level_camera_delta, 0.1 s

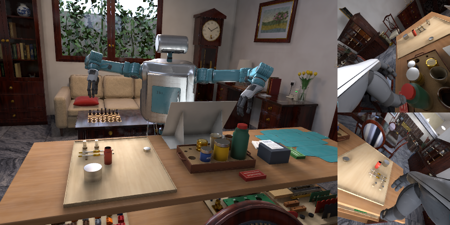R -411 298 1329, 0 100 0, 1 0 -100, 67, tips 16 6 124, 24 87 125, 7 88 126. L 386 296 1103, 0 100 0, 72 0 70, 56, tips 15 -11 124, 23 -82 125, 7 -82 125. Base. Camera 1391, 2 28 96, 100 -6 0

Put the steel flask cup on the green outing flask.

R500500500500500500501t500499500i500500500m500500500 L500495500500500500500t501500500i500500500m500500500
